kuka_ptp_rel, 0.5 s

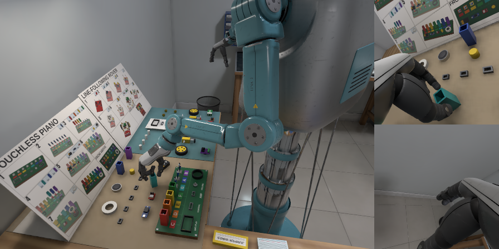R joints 64 36 -78 94 35 -68 64, 542 -165 255, 0 0 -100, 100 0 0, 96, tips 15 -12 123, 21 106 124, 4 106 125. L joints -26 10 18 104 -18 -65 72, 217 481 50, 0 0 -100, -23 -97 0, 19, tips 15 -23 124, 15 -70 125, 6 -43 74. Torso joints 494. Base. Camera -376 774 668, 67 -52 -53, -62 -78 -2

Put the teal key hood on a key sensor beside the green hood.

L: PTP_REL {A1 -0.14, A2 0.96, A3 -1.07, A4 -0.97, A5 0.01, A6 0.37, A7 1.62}
L: GRIP(13.2)
L: SET_thumb({thumb_x -0.1, thumb_y -5.2, thumb_z 0.0})
L: SET_index({index_x 0.2, index_y 3.8, index_z 0.0})
